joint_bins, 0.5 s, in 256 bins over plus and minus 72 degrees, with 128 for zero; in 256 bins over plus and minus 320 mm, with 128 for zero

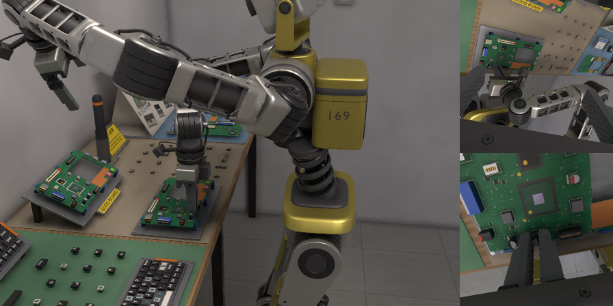R joints 76 3 -99 109 -106 85 -72, 270 63 903, 0 0 -100, 0 -100 0, 9. L joints 126 43 -109 74 -36 91 -139, 475 180 1243, -9 -54 -83, 16 -83 53, 110. Torso joints 461. Base. Camera -37 1197 1569, 17 -90 -41, -98 -18 -2

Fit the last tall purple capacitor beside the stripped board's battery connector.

127 128 126 127 127 127 128 15 128 128 128 128 128 128 128 255 128 128 128 128
